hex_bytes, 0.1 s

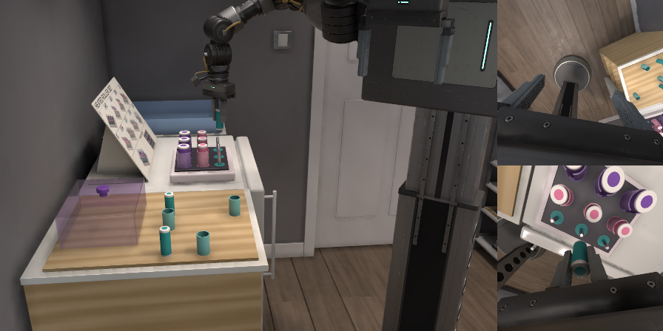R -97 439 1548, 0 100 -1, -72 1 70, 24. L 241 142 768, 0 100 0, -85 0 53, 110. Base. Camera 622, 0 37 93, 100 0 0

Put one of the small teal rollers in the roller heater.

7718C2830800800800FFF800800800800800800000800800800
